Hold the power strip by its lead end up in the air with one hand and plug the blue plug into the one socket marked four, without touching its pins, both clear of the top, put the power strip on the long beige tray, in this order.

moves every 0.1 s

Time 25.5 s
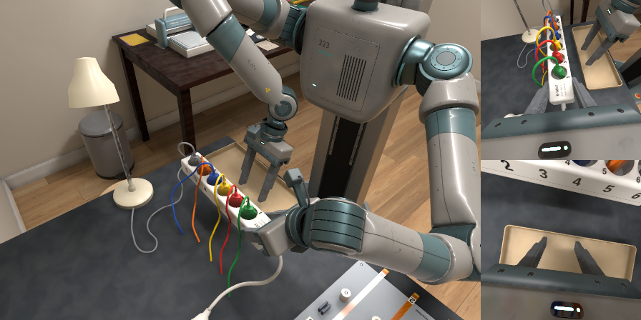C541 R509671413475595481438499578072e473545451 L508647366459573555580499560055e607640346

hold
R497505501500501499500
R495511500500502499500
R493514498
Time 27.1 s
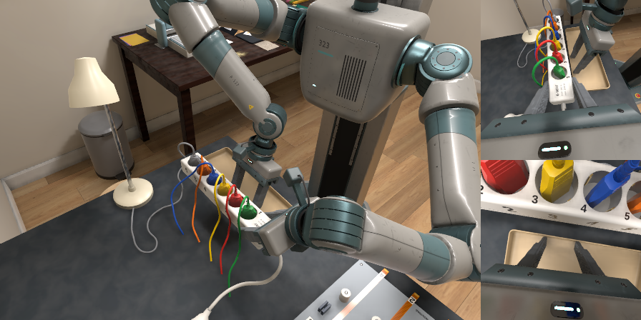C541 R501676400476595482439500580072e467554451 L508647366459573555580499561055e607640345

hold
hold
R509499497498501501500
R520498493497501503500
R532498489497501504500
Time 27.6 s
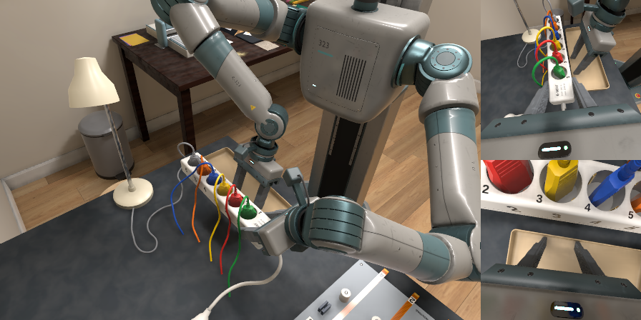C541 R503675399475595481440500580072e469554449 L508647366459573555580499561055e607640345

R539498486496501505500
R540498485496501505500
R538498486496501505500
R531499489497501504500
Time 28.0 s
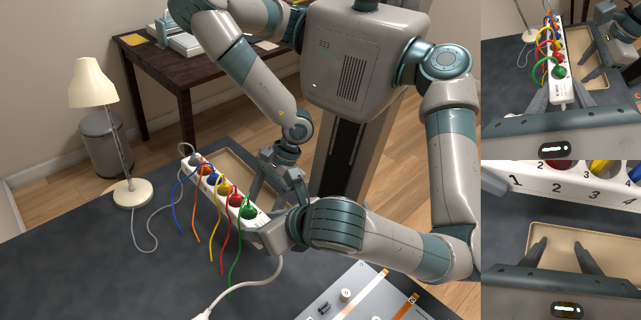C541 R513675395470593478441500581072e480555440 L508647366459573555580499561055e607640345

R525499491497501503500
R518499491
R514499490e508510491
R511499489e502514493
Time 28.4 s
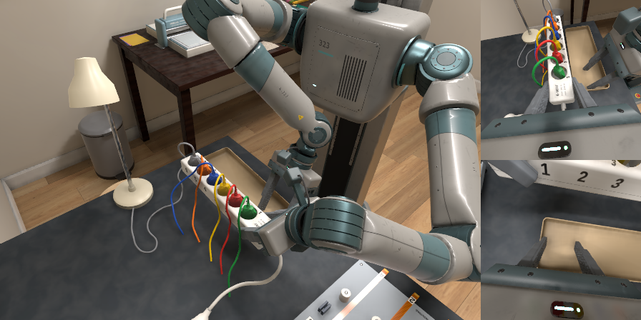C541 R521675391467591476442500581072e487556435 L508647366459573555580499561055e607640346

R510499489e499516494
R507499491e498513496
R505499494
hold
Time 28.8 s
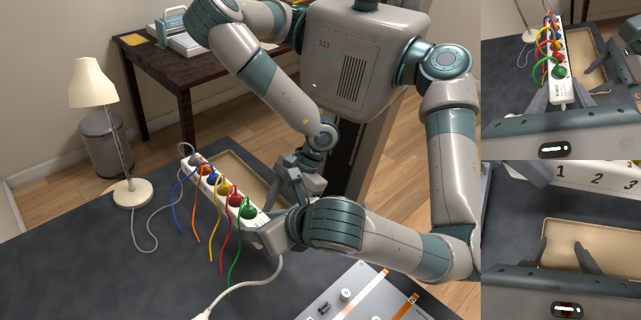C541 R524675388467591476442500581072e487560434 L508647366459573555580499561055e607640346

R502498500
R500491504
R498482508
R495471516500499499500
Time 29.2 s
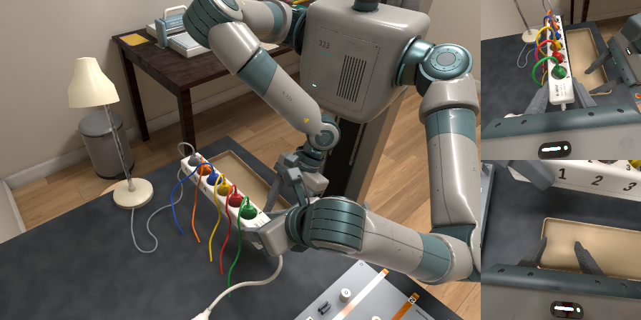C541 R524674388467591476441500581072e486559434 L508647366459573555580499561055e607640346

R492465525501498498500
R488464536503496497500
R485466545504494496500 L501498502
R483468551505493495500 L503503507502500501500
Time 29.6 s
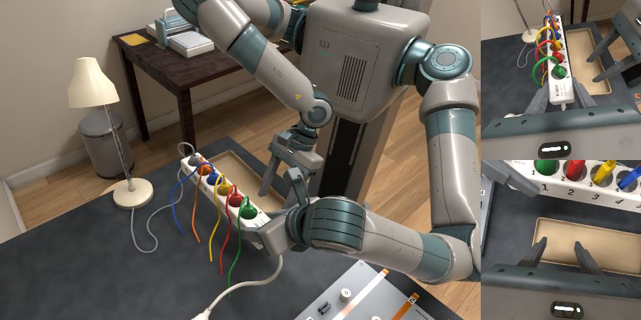C541 R521663397470592476439501579072e479550443 L508647366459573555580499561055e607640346

R482469554506492494500 L506509513
R481470556506492494500e458475556 L509517521503501500500
R481470555506492494500e461477559 L512522526504501500500
R483473550505493494500e466481556 L514525530505502500500
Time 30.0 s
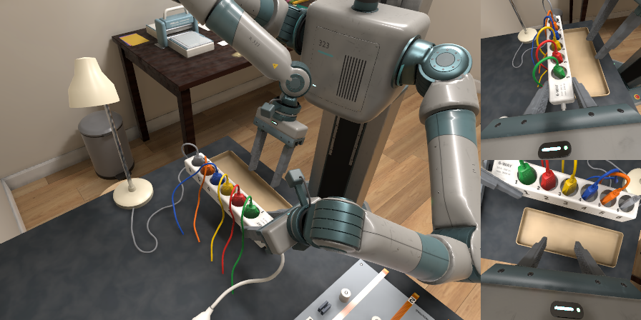C541 R516655411477595479433500574072e467542459 L509651370459572556580498561055e610644347

R487478542505494495500 L515527531
R491485529 L515527531505502500500
L515527530
L513523527504501500500
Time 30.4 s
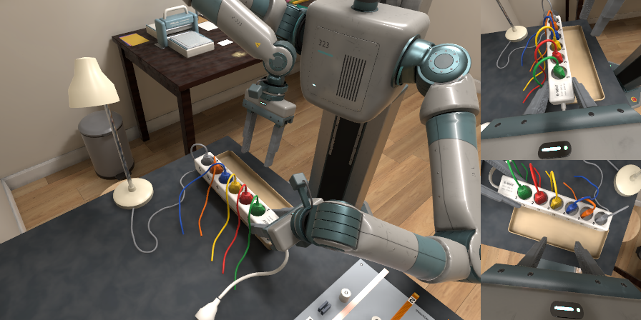C541 R511648423483597482428501570072e460539471 L514661380461571559581495559055e616651350

L511519522504501500500
L507511516
hold
hold
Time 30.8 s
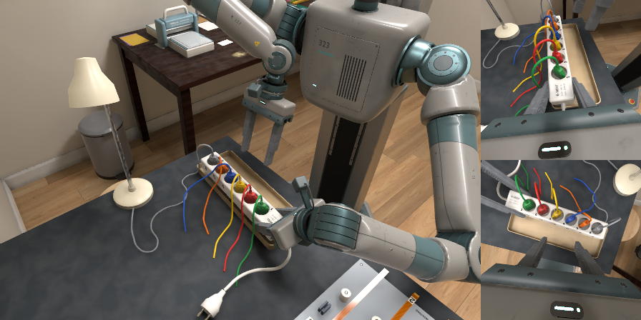C541 R511648424483597482428500570072e460538471 L517666385462570561581493558055e619655353

hold
hold
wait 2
R494490496500496500460 L501499502500500502500
R486481489500492500460 L501500503499500503500
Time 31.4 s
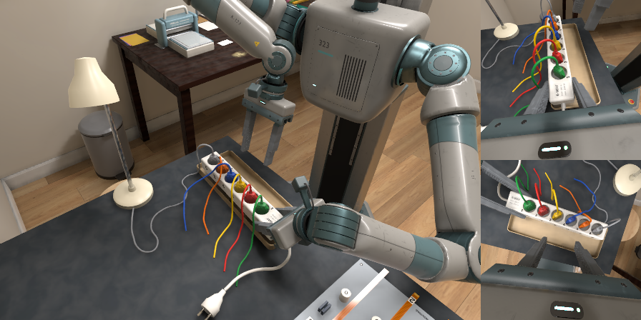C541 R511648424483597482428500569063e460538472 L517666385462570561581493558055e619655353

R475474478500488499465 L501502503497500503500
R467473470500485499500 L500504502496500503500
R462478462500484499500 L499506500495500502500
R459485456500484500500e483516512 L499506500496501502500
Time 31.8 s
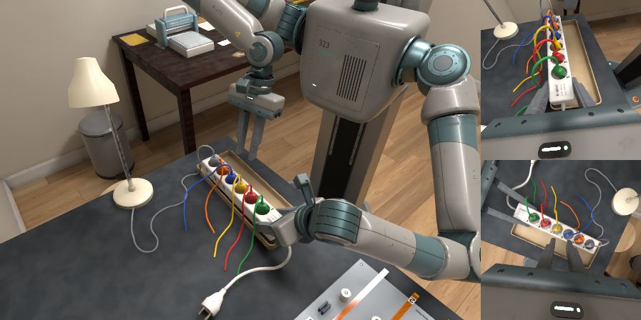C541 R503641415487597480419501559028e455539480 L517668386461572557581498559055e620655353

R458492453500484500500e486520503 L500505500497500501500
R458498452500484500500e488523496 L500503500
R459509455500484500500e487529492 L500501501499500501500
R461522461500484500500e487534489 L500499501
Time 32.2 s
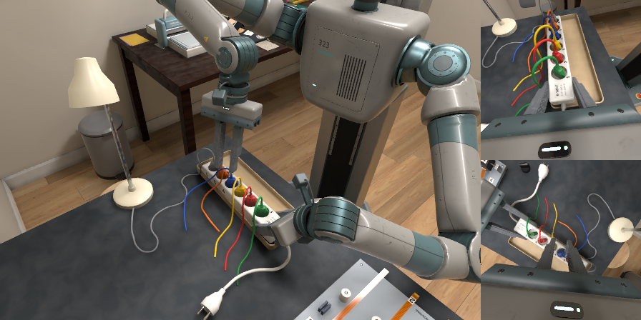C541 R490639401491597480410501544028e450545480 L517670385461574555581500559055e620655353

R466537471500486501500
R472549481499488501500
R479557491499490501500
R483560497499491500500e487542493
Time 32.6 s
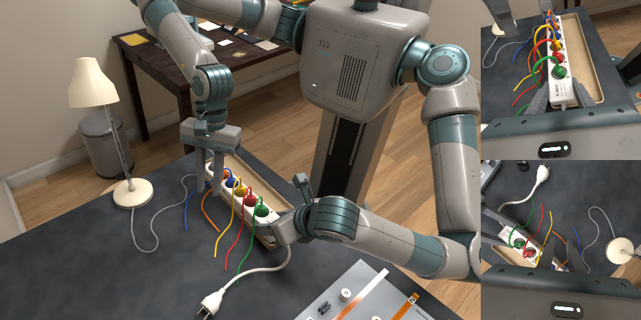C541 R482650393493598479406500533028e446557477 L517670385461574554581500558055e620655353

R487554500499492500500
R490544501499494500500
R494529501
R497516501500498500500
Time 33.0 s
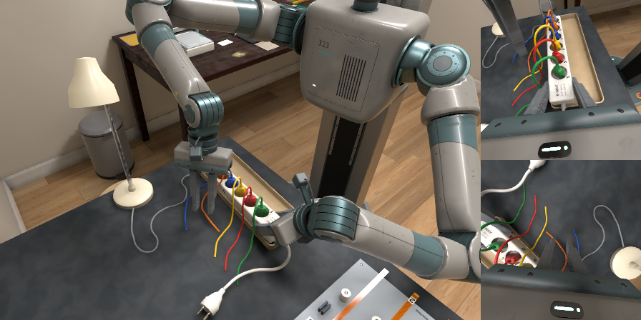C541 R477667392495597478403501525028e443566476 L517670385461574554581500558055e620655353

R499506501
hold
hold
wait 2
R503503501500492500500
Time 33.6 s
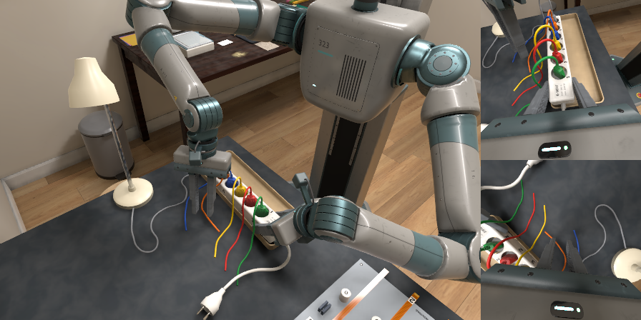C541 R477669392495598478403501524028e443568475 L517670385461574554581500558055e620655353

R505509502499485501500
R507515502499478501500
R507518502499476500500
R506518502500476500500e496516500
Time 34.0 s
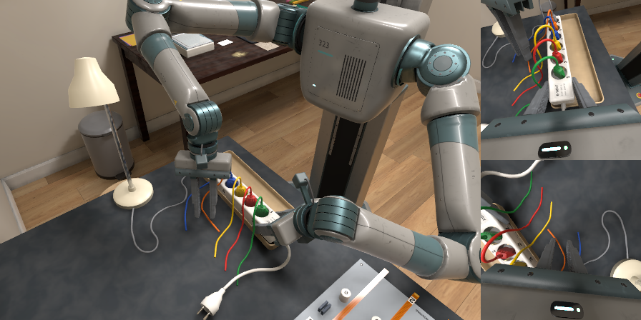C541 R478673393499597477400500506028e442571476 L517670385461574554581500558055e620655353

R504516502500479500500e497513500
R503511502500485500500
R502506502
hold
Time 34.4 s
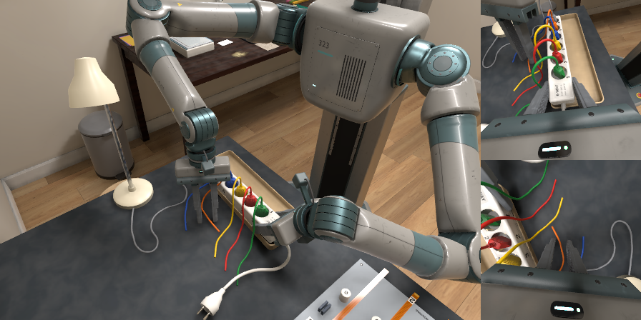C541 R479677393503597478401500487028e441574476 L517670385461574554581500558055e620655353

hold
hold
hold
R500499501500500500472
hold
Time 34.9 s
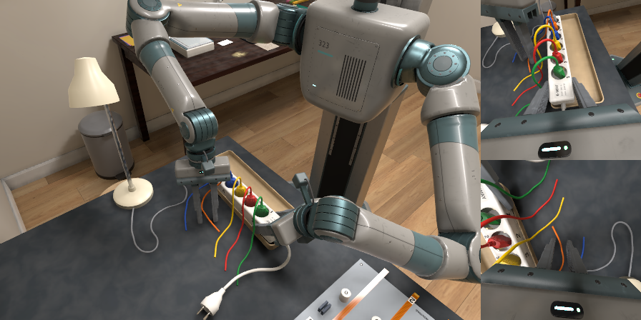C541 R479677393504597478401500486027e441574476 L517670385461574554581500558055e620655353

hold
hold
R497499497499504501500
R491498490498511501500
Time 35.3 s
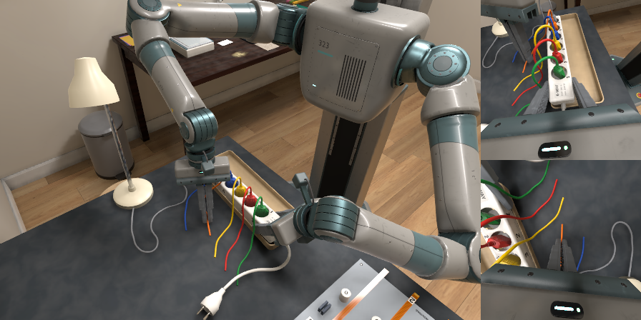C541 R479677393504597478401500486003e441574476 L517670385461574554581500558055e620655353

R485498483497518501500
R482498479496523501500
R480499477495525501500
R479499477495526501500
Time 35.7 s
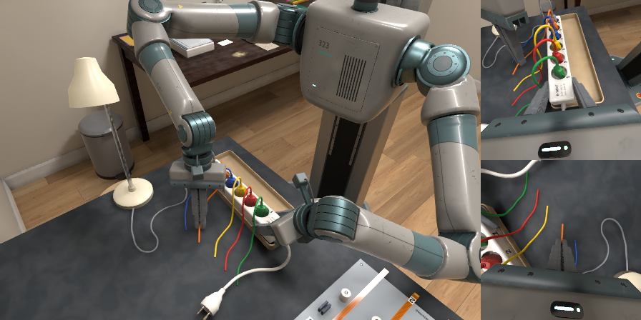C541 R474677387498597474400499508003e443575473 L517670385461574554581500558055e620655353

R479498478495525501500
R481498480496524501500e507501487
R484498483497520501500e508502485
R487499487497517501500e507502487
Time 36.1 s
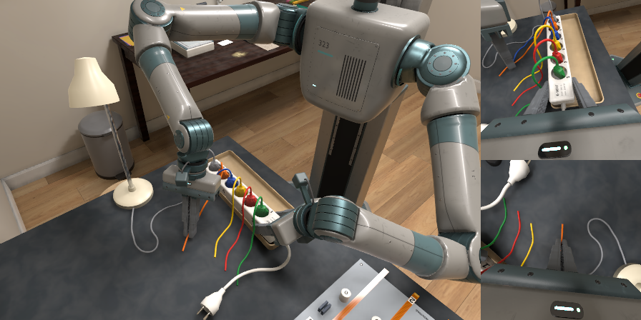C541 R468677380490596472405500532003e444575470 L517670385461574554581500558055e620655353

R490499491498512501500e505502491
R494499495
R498499498499503500500
hold
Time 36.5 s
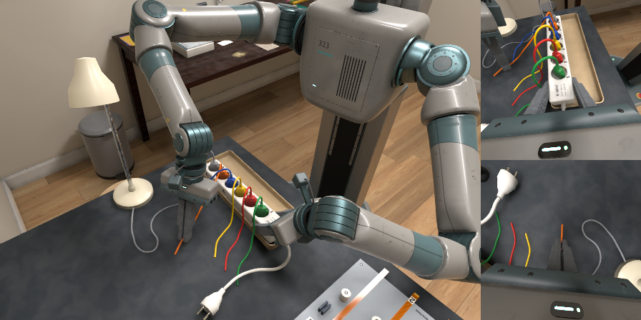C541 R466677378487595472409500542003e446575468 L517670385461574554581500559055e620655353

hold
R500499501
R500499501500500500540
R500499501500500500540
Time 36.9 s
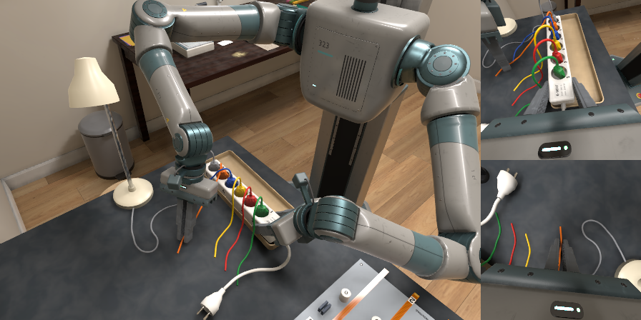C541 R466677378487595472409500542024e446575468 L517670385460574554581500559055e620655353

R500499501500500500540
R500499501500500500513
R501498501
R502491501
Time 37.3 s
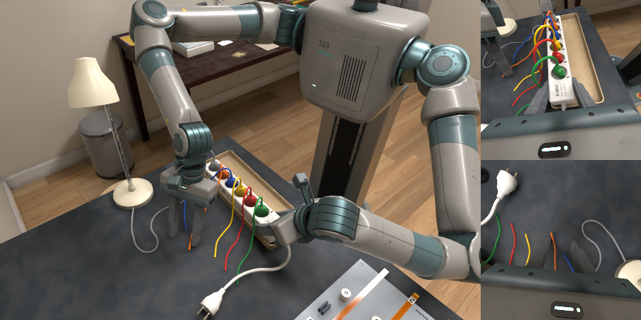C541 R466677378487595472409500542052e446575468 L517670385461574554581500558055e620655353

R506484500501500500500
R517478496503499499500
R530478493505498498500
R542483490507497497500
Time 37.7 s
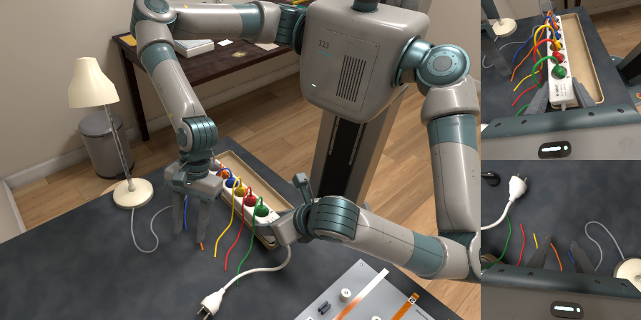C541 R469672377488596474409500542052e447573466 L517670385461574554581500558055e620655353

R548489489508497496500e524496467
R549498489508497496500e525500466
R545505490508497496500
R536513493506498497500
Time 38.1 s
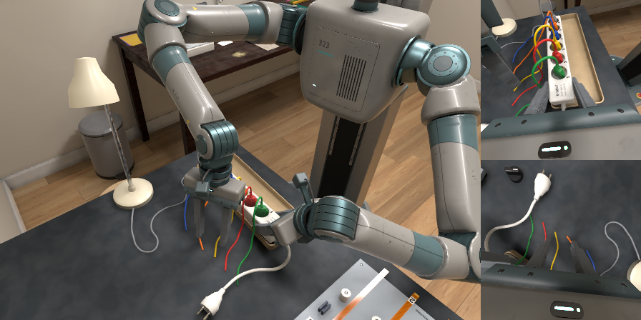C541 R484670373492598482408500539052e454571457 L517670385461574554581500558055e620655353

R525519495
R514520498
R506518500
R503512501
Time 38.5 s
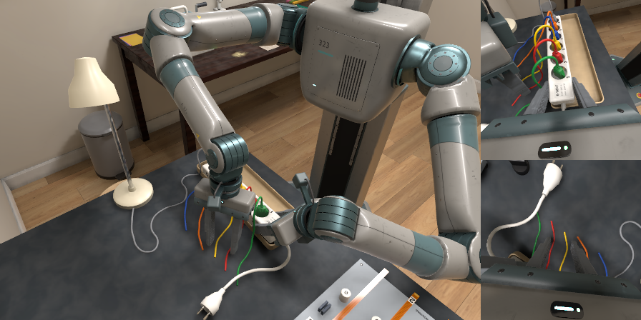C541 R490676372494599485407500538052e458576451 L517670385461574554581500558055e620655353

R501506501500500500500
hold
hold
hold
hold
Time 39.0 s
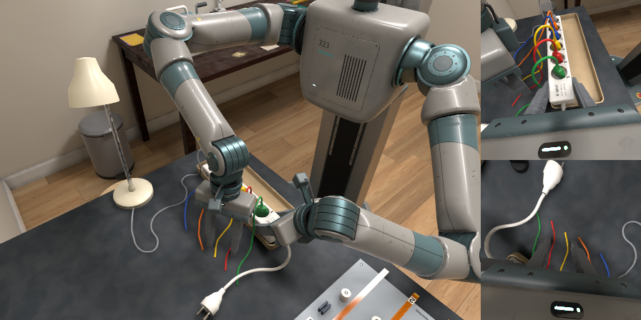C541 R490678372494599485407500538052e458577451 L517670385461574554581500558055e620655353

R500499502500500500460
R500499502500500500460
R500499502500500500460
hold
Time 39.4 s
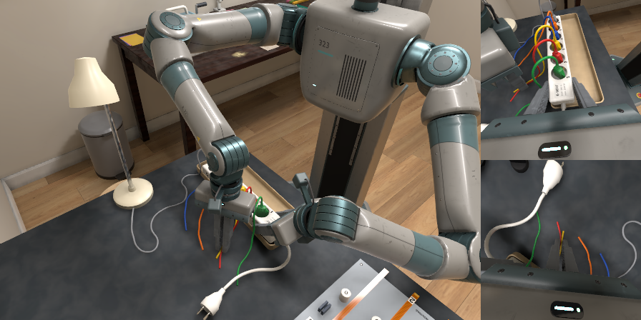C541 R490678372494599485407500538006e458577451 L517670385461574554581500558055e620655353

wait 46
R500499500
R497498493498500500500
R494498484496500501500
R491498477495500502500
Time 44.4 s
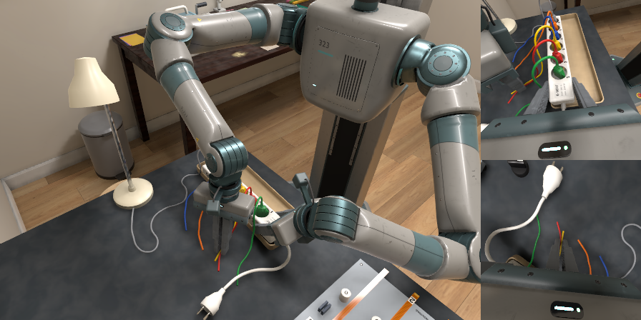C541 R489678369494598484407500538006e458577451 L517670385461574554581500558055e620655353

R490498472494500503500e508505491
R489498471494500503500e509505490
R489498471493500503500
R490498474494499502500
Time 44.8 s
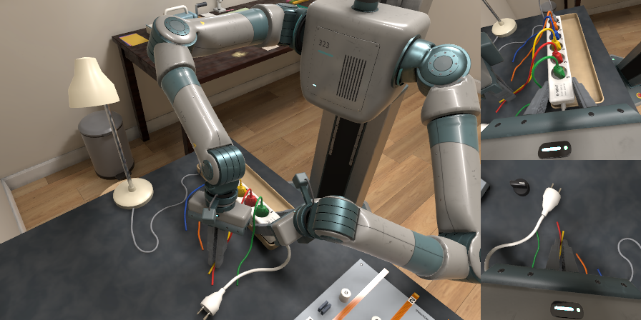C541 R486677361491597479407500538006e461579448 L517670385461574554581500558055e620655353

R491498478494499502500
R493497482
R495498487496500501500
R497498492
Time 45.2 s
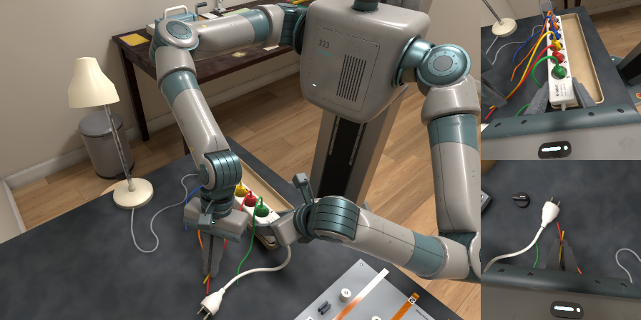C541 R484677354490596474407501537006e462580446 L517670385461574554581500559055e620655353

hold
hold
hold
hold
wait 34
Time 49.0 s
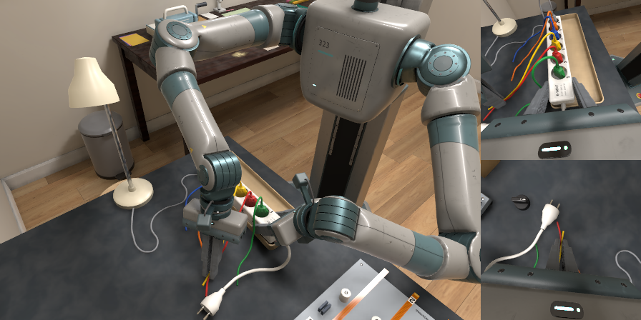C541 R483677353490596473407501537006e462581446 L517670385460574554581500559055e620655353

hold
hold
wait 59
R500499501500500500518
hold
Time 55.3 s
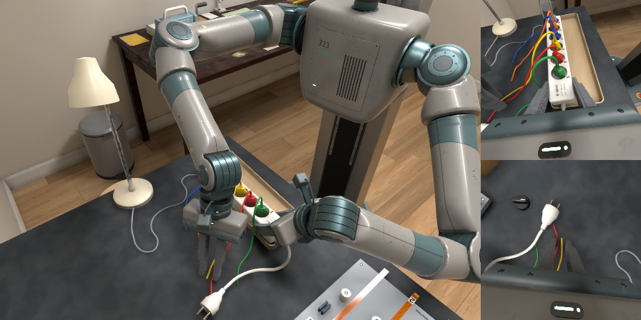C541 R483677353490596473407501537024e462581446 L517670385460574554581500559055e620655353

hold
hold
R502497502
R504493504
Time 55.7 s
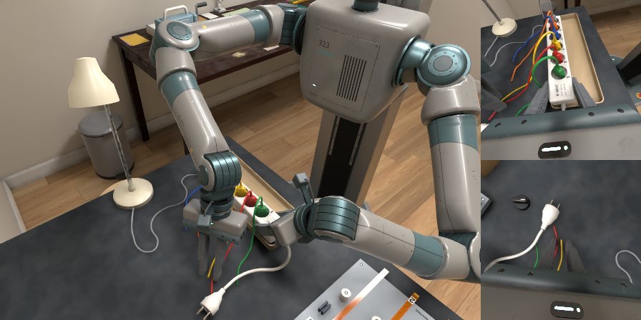C541 R484677353490596473407501537024e462581446 L517670385461574554581500558055e620655353

R507487508501501500500
R511480512502502499500
R511479512
R509484509
